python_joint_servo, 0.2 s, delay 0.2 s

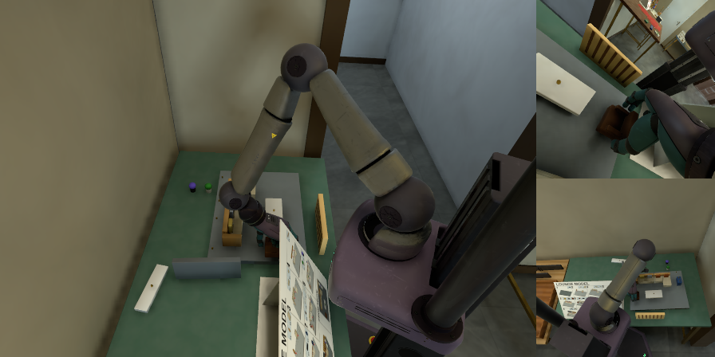R joints 18 58 31 110 140 -64 14, 339 -7 62, -2 3 -100, -89 -45 1, 67, tips 15 6 124, 24 88 125, 6 88 125, -10 40 65, -22 39 59. Torso joints 795. Base. Camera 112 560 889, 31 -67 -68, -89 -45 4
arm.servo_j([0.322, 1.019, 0.534, 1.927, 2.447, -1.116, 0.241])
arm.gripper.move(0.067)
arm.move_thumb(0.015, 0.006, 0.124)
arm.move_index(0.024, 0.088, 0.125)
arm.move_middle(0.006, 0.088, 0.125)
arm.move_ring(-0.010, 0.040, 0.065)
arm.move_little(-0.022, 0.039, 0.059)
torso.move(0.795)
base.move(0.000, 0.000, 0.000)

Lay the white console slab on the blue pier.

arm.servo_j([0.334, 0.958, 0.565, 1.951, 2.465, -1.156, 0.216])
arm.move_ring(-0.010, 0.040, 0.066)
arm.move_little(-0.021, 0.039, 0.059)
